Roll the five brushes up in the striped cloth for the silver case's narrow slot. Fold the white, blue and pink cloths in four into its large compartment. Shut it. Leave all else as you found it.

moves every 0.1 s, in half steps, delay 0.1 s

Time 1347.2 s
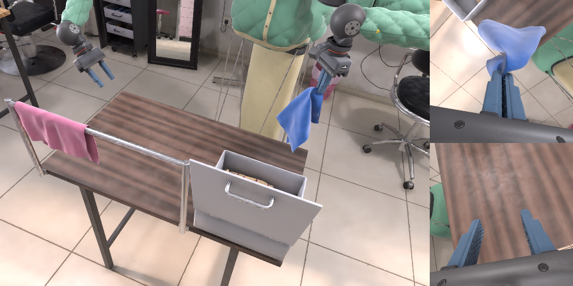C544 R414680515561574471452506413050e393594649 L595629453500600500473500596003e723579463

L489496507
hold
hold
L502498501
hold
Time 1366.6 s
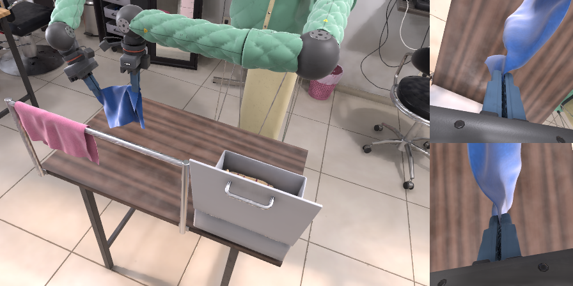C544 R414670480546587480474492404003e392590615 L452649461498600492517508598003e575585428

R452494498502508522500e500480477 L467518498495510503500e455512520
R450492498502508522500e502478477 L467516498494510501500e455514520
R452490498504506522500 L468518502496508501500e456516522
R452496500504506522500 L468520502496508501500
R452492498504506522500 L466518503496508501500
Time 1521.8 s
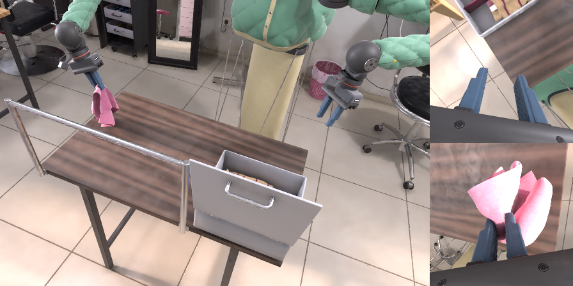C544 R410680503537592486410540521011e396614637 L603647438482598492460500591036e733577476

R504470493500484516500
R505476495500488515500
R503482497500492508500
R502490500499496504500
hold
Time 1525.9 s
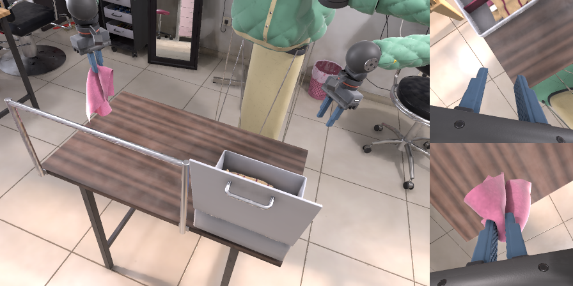C544 R417648486505600499435503424011e393599612 L603647438482598492460500591036e733576476

R501484489499476504500
R502488491500478502500
R502490493500480502500
R502490493499482502500
R500492494499484502500
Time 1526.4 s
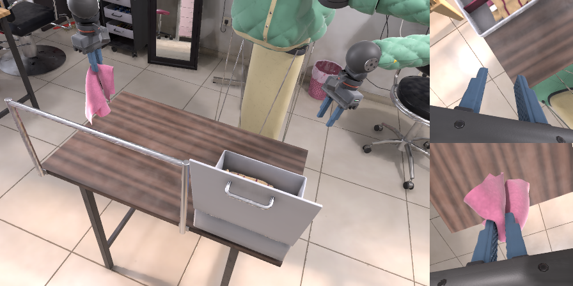C544 R417645483503600500451501413011e393598608 L603647438482598492460500591036e733576476

R501494496499488502500
R501494498500490502500
R502494500500492502500
R500494500500492500500
hold
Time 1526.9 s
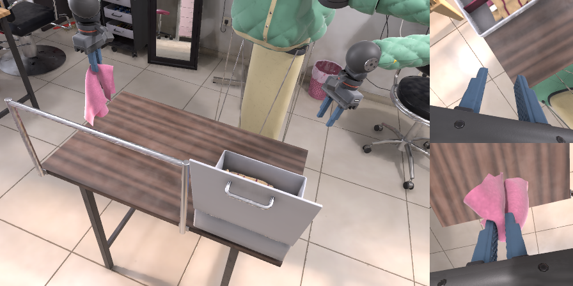C544 R418644481501600500463500407011e394597606 L603647438482598492460500591036e733576476

hold
hold
hold
hold
hold
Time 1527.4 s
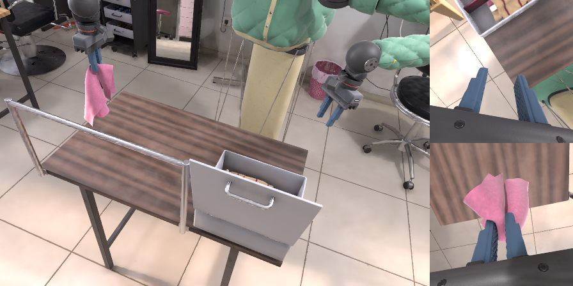C544 R418644481501600500465500406011e394597605 L603647438482598492460500591036e733576476

hold
hold
hold
hold
hold
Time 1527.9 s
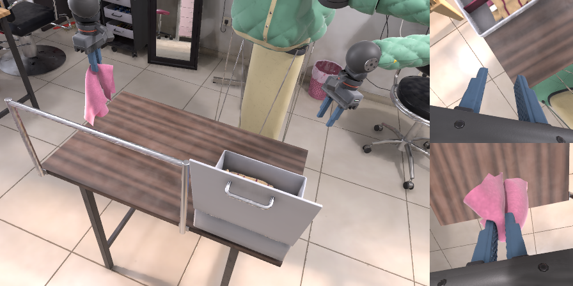C544 R418644481501600500465500406011e394597605 L603647438482598492460500591036e733576476

hold
hold
hold
hold
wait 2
L487496507501502504494
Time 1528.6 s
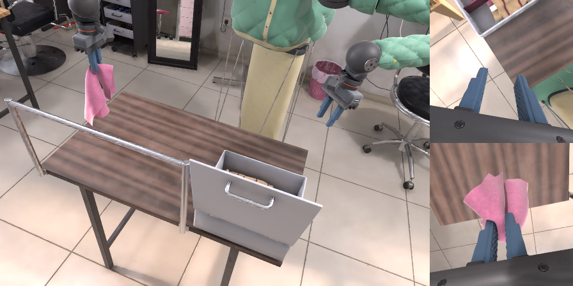C544 R418644481501600500465500406011e394597605 L603647438482598492460500591036e733576476

L474496513501506506500
L463498516502508508500
L457498517502508510500
L450498521503510512500
L444500525503512514500
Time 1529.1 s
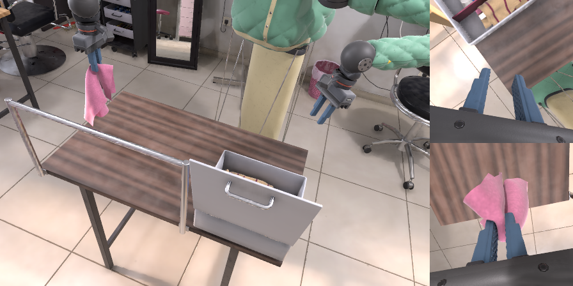C544 R418644481501600500465500406011e394597605 L596647441477597495464496593030e731578472

L436500525504514516500
L430500526504516516500
L423502528504518517500
L417504530505518519500
L415502530505518521500
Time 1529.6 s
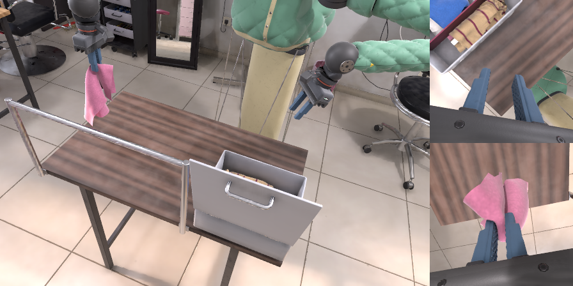C544 R418644481501600500465500406011e394597605 L580648446465594501476490597030e723582462

L416502528505518519500
L418502527505516519500e443522448
L418504525504514522500e443524453
L415504524502512524500e441528455
L417506523500510525500
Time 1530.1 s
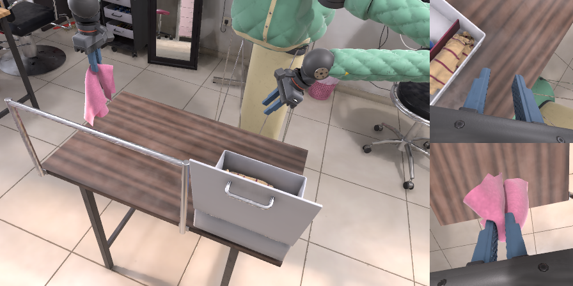C544 R418644481501600500465500406011e394597605 L555650453448585513496482598030e709589450

L416506519500510525500
L414508518500510525500
L413510516500510523500
L415510515500510523500
L415512515500510525500
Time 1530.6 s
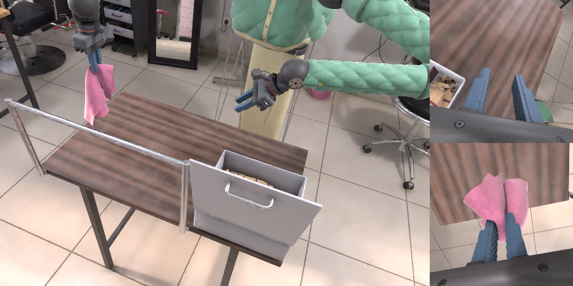C544 R418644481501600500465500406011e394597605 L533653457433572520509482598030e695598441

L417512515500510525500
L417514515500510525500e427546473
L417514513502510522500e423546474
L417514513502510522500e424550478
L417514515500510525500e424556484
